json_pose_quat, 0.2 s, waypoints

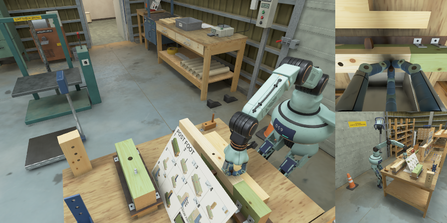R 619 184 155, 1 2 -100, 49 87 2, 6, tips 0 -10 146, 9 5 146, -11 6 146. Base. Camera 1062 554 845, -32 -75 -58, -91 41 -2
{"arm": {"position": [0.619, 0.184, 0.155], "rotation": [0.002, 0.253, 0.967, 0.011], "gripper": 0.006, "thumb": [0.000, -0.010, 0.146], "index": [0.009, 0.005, 0.146], "middle": [-0.011, 0.006, 0.146]}, "base": [0.000, 0.000, 0.000]}

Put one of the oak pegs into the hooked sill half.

{"arm": {"position": [0.619, 0.183, 0.153], "gripper": 0.000, "thumb": [0.000, -0.011, 0.146], "index": [0.008, 0.005, 0.146], "middle": [-0.009, 0.006, 0.146]}}
